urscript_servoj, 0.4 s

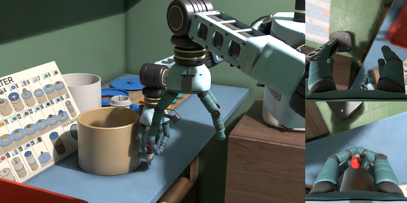R joints 63 38 -78 108 -112 92 -167, 422 -112 75, 0 0 -100, 58 82 0, 0, tips 18 -5 130, 19 8 131, -19 19 131, -19 -20 131. L joints 136 81 -112 132 -69 102 49, 329 285 297, 0 0 -100, 100 -5 0, 112, tips 18 66 131, 19 -66 131, -19 -66 131, -19 66 131. Torso joints 771. Base. Camera 333 1163 640, 7 -95 -31, -100 -8 1
servoj([1.0920, 0.6641, -1.3531, 1.8883, -1.9517, 1.6042, -2.9223]) # right
rq_move(255) # right
set_thumb([0.018, -0.005, 0.130]) # right
set_index([0.019, 0.008, 0.131]) # right
set_middle([-0.019, 0.019, 0.131]) # right
set_ring([-0.019, -0.020, 0.131]) # right
servoj([2.3771, 1.4081, -1.9591, 2.3083, -1.1977, 1.7854, 0.8628]) # left
rq_move(0) # left
set_thumb([0.018, 0.066, 0.131]) # left
set_index([0.019, -0.066, 0.131]) # left
set_middle([-0.019, -0.066, 0.131]) # left
set_ring([-0.019, 0.066, 0.131]) # left
set_torso([0.771])
set_base([0.000, 0.000, 0.0000])

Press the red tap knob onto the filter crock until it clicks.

servoj([1.0864, 0.6659, -1.3588, 1.8907, -1.9605, 1.5959, -2.9200]) # right
set_thumb([0.018, -0.003, 0.130]) # right
set_index([0.019, 0.005, 0.129]) # right
set_middle([-0.019, 0.015, 0.130]) # right
set_ring([-0.019, -0.015, 0.130]) # right
set_index([0.019, -0.067, 0.131]) # left
set_ring([-0.019, 0.066, 0.132]) # left
set_base([0.000, 0.000, 0.0001])
